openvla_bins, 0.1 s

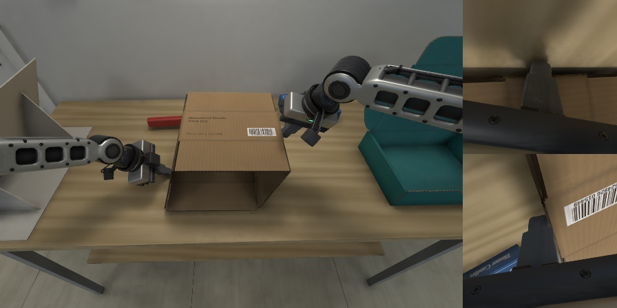R 138 -55 569, -28 34 90, -95 -22 -21, 0. L -196 54 681, 43 31 85, -12 -91 39, 0. Base. Head 0 49. Camera 563, 0 -66 -75

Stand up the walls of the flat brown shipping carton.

110 128 127 127 123 131 1 127 128 128 129 141 123 3 128 128 128 128 128
